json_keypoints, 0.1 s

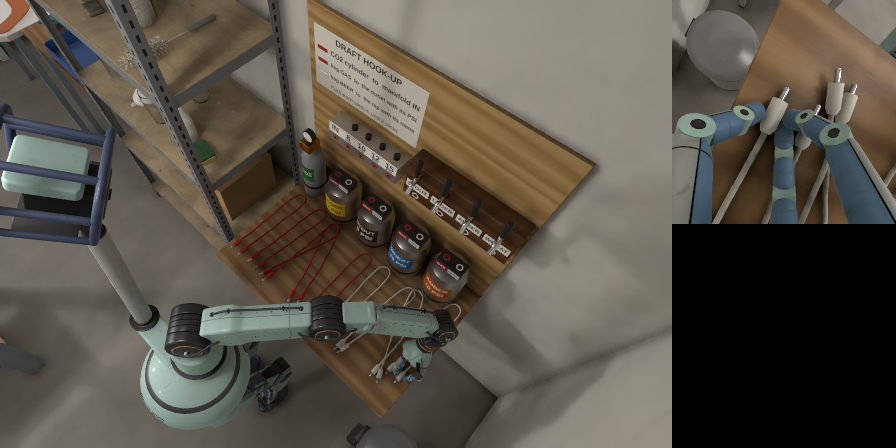R 333 -484 16, -53 7 -84, 6 100 4, 12, tips 0 -28 147, 8 3 148, -5 3 147. Base. Camera 4 -505 1444, 36 33 -87, 68 -74 0
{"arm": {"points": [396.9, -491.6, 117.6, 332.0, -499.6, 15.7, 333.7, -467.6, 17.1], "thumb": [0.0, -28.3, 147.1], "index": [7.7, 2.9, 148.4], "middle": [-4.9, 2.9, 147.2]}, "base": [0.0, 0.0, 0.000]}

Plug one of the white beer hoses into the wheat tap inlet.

{"arm": {"points": [395.7, -491.8, 113.6, 331.1, -492.7, 12.0, 332.2, -472.7, 13.1], "thumb": [0.0, -23.2, 145.0], "index": [-1.3, -1.1, 143.5], "middle": [1.0, -1.1, 143.1]}, "base": [-0.1, 0.1, 0.000]}
